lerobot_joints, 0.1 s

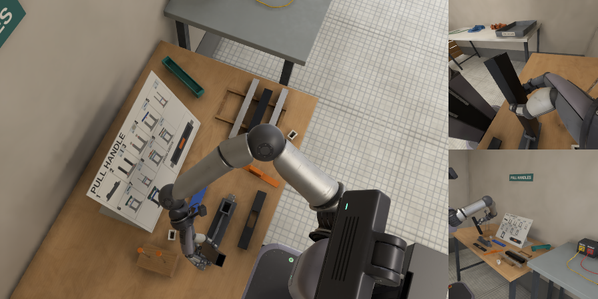R joints 123 14 40 91 6 -71 -46, 348 43 175, -78 -11 -62, -1 99 -17, 26, tips 14 20 105, 18 59 107, 4 60 105, -9 34 55. Torso joints 676. Base. Camera 262 185 1349, 14 -35 -93, -92 -39 1
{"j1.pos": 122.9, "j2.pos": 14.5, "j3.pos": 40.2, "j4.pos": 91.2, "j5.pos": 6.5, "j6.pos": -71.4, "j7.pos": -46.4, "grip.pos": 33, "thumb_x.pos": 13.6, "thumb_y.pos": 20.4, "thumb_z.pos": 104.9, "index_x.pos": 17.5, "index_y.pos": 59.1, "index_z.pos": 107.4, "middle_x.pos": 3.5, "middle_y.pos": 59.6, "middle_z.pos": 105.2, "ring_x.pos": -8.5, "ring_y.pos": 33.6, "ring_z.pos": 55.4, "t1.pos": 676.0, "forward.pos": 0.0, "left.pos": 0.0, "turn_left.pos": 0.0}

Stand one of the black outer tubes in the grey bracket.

{"j1.pos": 122.5, "j2.pos": 14.4, "j3.pos": 40.1, "j4.pos": 91.2, "j5.pos": 6.2, "j6.pos": -71.0, "j7.pos": -46.8, "grip.pos": 14, "thumb_x.pos": 15.8, "thumb_y.pos": 45.8, "thumb_z.pos": 96.0, "index_x.pos": 17.1, "index_y.pos": 42.3, "index_z.pos": 103.4, "middle_x.pos": 3.8, "middle_y.pos": 51.4, "middle_z.pos": 102.2, "ring_x.pos": -8.5, "ring_y.pos": 33.6, "ring_z.pos": 55.7, "t1.pos": 676.1, "forward.pos": -0.3, "left.pos": -0.1, "turn_left.pos": 0.0}
